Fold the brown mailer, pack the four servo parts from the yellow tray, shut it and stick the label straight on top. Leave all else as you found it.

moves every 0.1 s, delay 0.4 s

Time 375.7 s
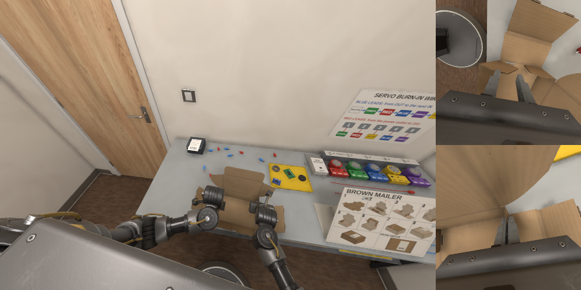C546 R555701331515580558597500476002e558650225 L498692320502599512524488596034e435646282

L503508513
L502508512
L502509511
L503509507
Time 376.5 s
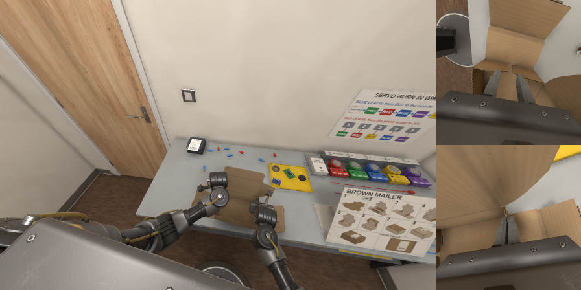C546 R555701331515580558597500476002e558650224 L501696332500600499524501597033e453644282

R500499499
R498485489506500498500
R497471478513499497500e503502462
R508478469512498498500e515500452
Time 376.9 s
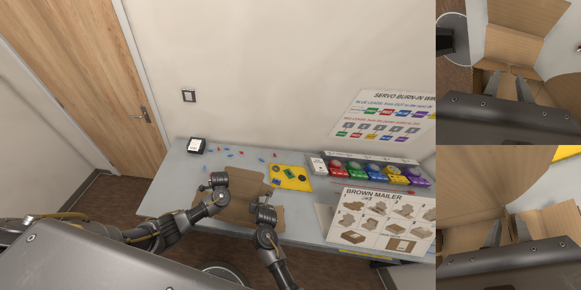C546 R555700331515580559597500476030e558651224 L502696332500600500524500597033e453644282

R524494467507497499486
R536503474502496500500
R538504484498496501500
R539503497495497501500
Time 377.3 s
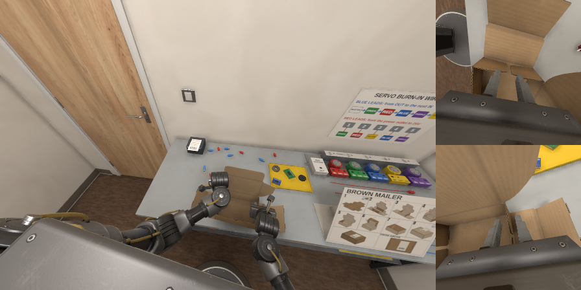C546 R555692323516571568597500477030e561651212 L502696332500600500524500597033e454644282

R542502506492499501500 L499507500
R546502511489501502500
R549504511486502503500
R542513506484504503500
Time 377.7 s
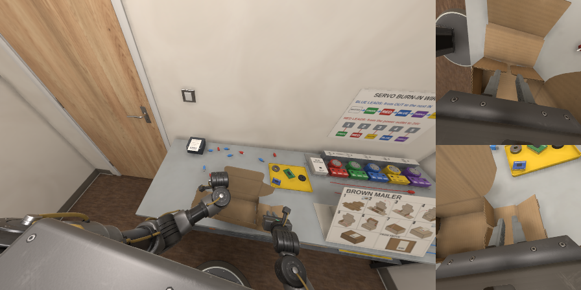C546 R568694315512572569598501482016e572649203 L501696332500600500524500597033e453644282

R531520501483505503500
R516517499488503502500
hold
hold
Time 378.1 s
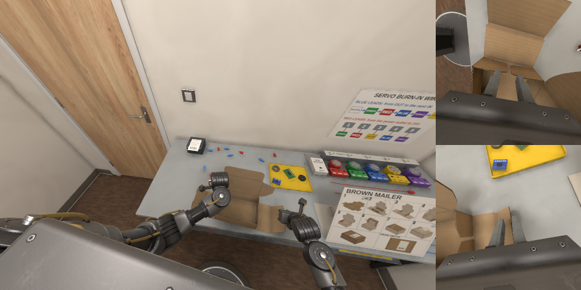C546 R589696318511584554598500479016e584648212 L502696332500600500524500597033e453644282

hold
hold
hold
R500501502
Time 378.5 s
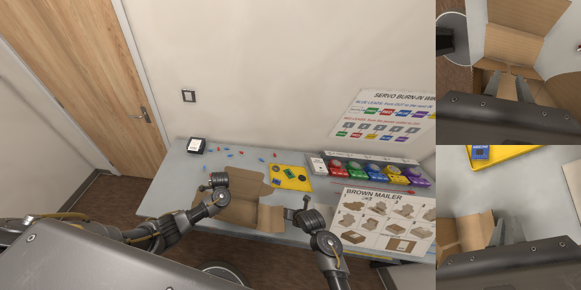C546 R593700318511589545597500476016e582649217 L502696332500600500524500597033e454644282

R500501503
R501501503
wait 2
R498500501500500500522
R493502502
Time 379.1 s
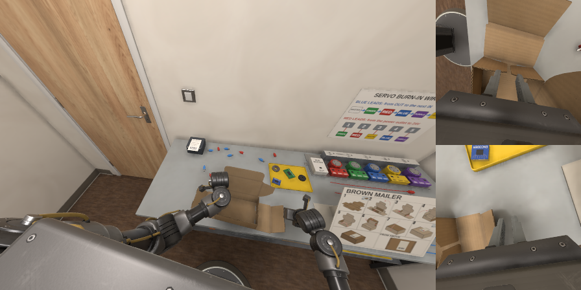C546 R593700318511589545597500476016e582649217 L502696332500600500524500597033e453644282

R488502502500501500540
R481495504499501500534
R474488506499500500540
R473487508
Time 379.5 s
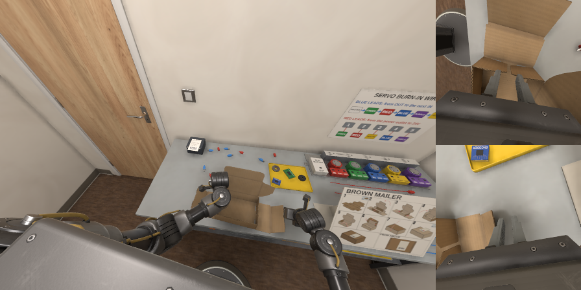C546 R593700318511589545597500476019e582649217 L502696332500600500524500597033e453644282

R478494507
R494511503
R509526499
R515534498
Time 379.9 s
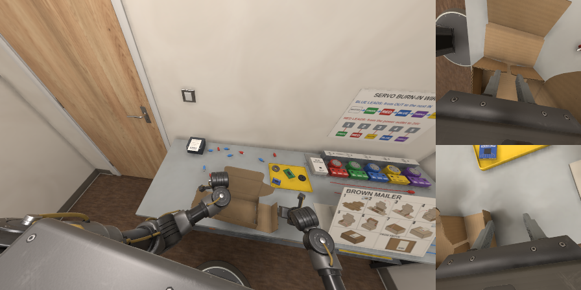C546 R586698320511589544597500475069e582649218 L502696332500600500524500597033e453644282

R512534498
R506526499
R502517499
R499511500
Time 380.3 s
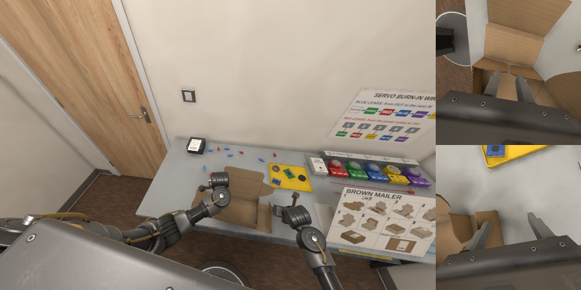C546 R583703320511589544597500475080e584649219 L502696332500600500524500597033e453644282

R497505501
R496498501
R496492501500501500500
R494486499501506503500
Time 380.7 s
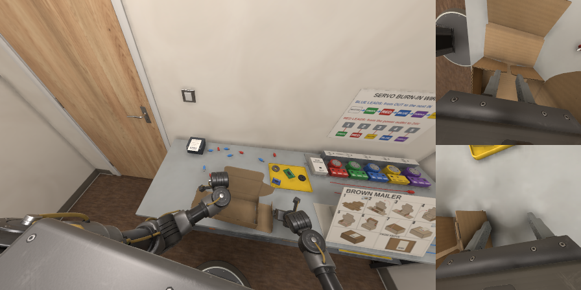C546 R586711320511589545597500475079e584649220 L502696332500600500524500597033e453644282

R491482496501513507500
R486480496502516509500
R481479497502517509500
R476480499502517509500
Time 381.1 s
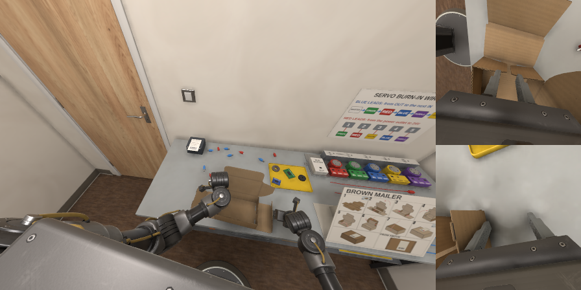C546 R586710320512589544597500475079e584649219 L502696332500600500524500597033e453644282

R472484500502516509500
R474491501502512509500
R478497502501509509500
R481500502500507508500
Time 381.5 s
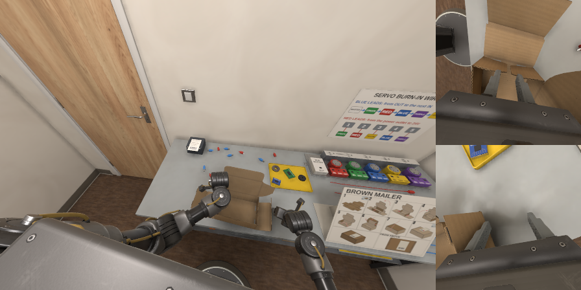C546 R582702318512589544589511455079e578650216 L502696332500600500524500597033e453644282

R483501502500505507500
R489502502500503504500
hold
R499503501499500500500
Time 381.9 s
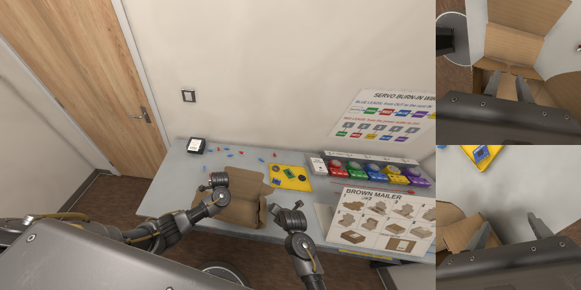C546 R572696318508589546575525439080e569651216 L502696332500600500524500597033e453644282

hold
hold
R492500503500499503500
R485498505500499507500
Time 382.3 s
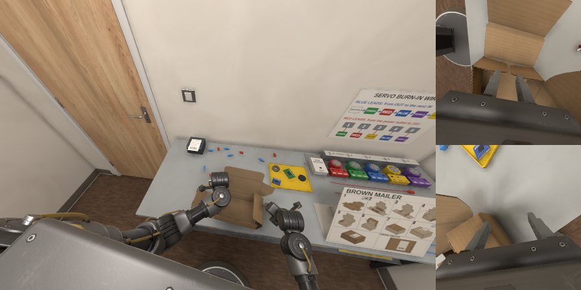C546 R569696318505588547571529436080e566651215 L502696332500600500524500597033e454644282

R480498505
R481498506500500502485
R482502510
R480504514500500500479
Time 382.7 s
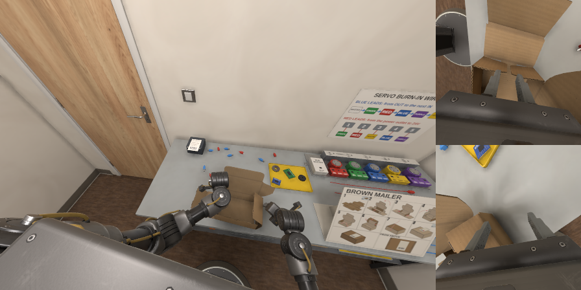C546 R567696319502588547571532437080e558651216 L502696332500600500524500597033e453644282

R476506513
R473507510499499499494
R479507506498497496500
R489506503498495494500e522499513
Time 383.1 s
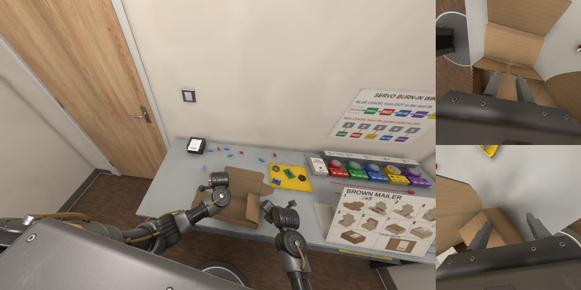C546 R559695322499588548569535437060e559651219 L502696332500600500524500597033e453644283

R495506502498493492500e524499514
R497506502498493492494
R497507502499493492500
R498507502499494492500
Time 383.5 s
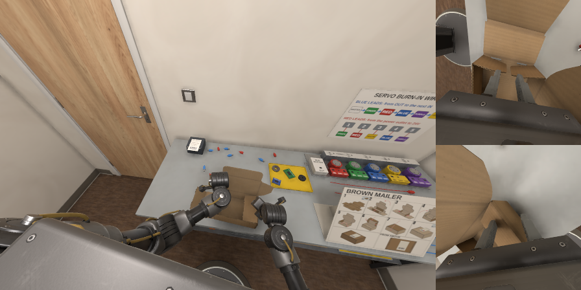C546 R551696324501588547572532438052e566651223 L502697332500600500524500597033e454644282

R500508501499494491500
R501508502499493491494
R503509501499493492500
R502508501499494492500
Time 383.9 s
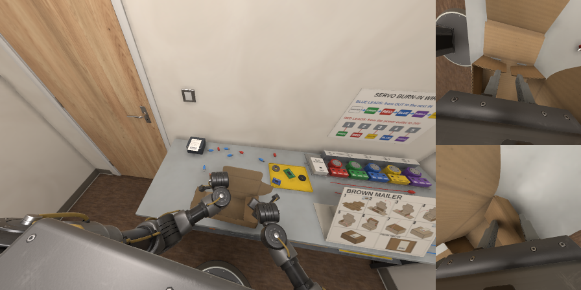C546 R549698325506588546580523445046e574650229 L502696332500600500524500597033e453644282

R502508501498494492500
R503508501498494491493
R503507501498493491500
R504506501498493492500 L498505500
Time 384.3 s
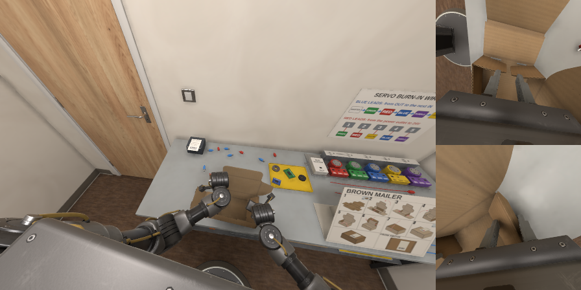C546 R550701325513588546587512453041e579648234 L502696332500600500524500597033e453644282

R504507501498494492500 L498501500
R505507501498494491492 L498498500
R506508501499491489500 L499498500
R508509501499489487500
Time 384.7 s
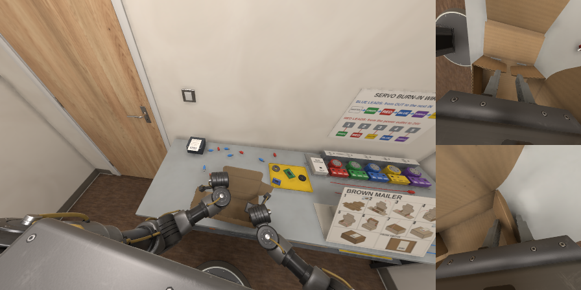C546 R551704325519587546592501460034e582646238 L502696332500600500524500597033e453644282

R509508500500492489500
R509505499500497493500
R505504499500500497492
R502502500500501499493
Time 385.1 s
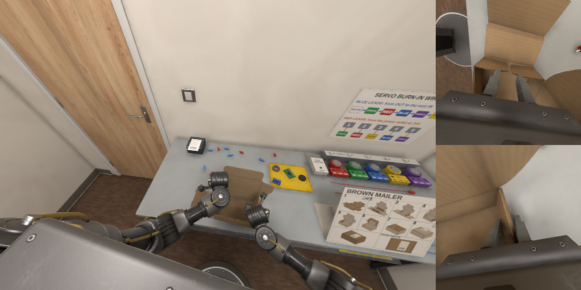C546 R553706325525584547595487472027e587644244 L502696331500600500524500597034e453644282

hold
hold
R500505501
R501510501
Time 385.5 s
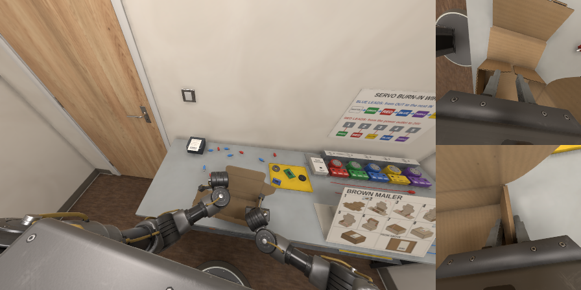C546 R555707325529582549595480477024e588643246 L501696331500600500524500597034e452644282

R501515500
R501518500
R501520500
hold
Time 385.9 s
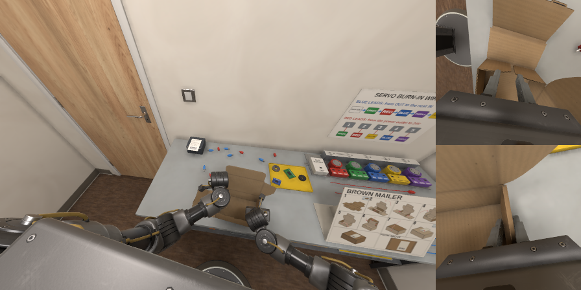C546 R555707325529582549595480476023e588643246 L501696332500600500524500597034e452644283

hold
hold
hold
hold
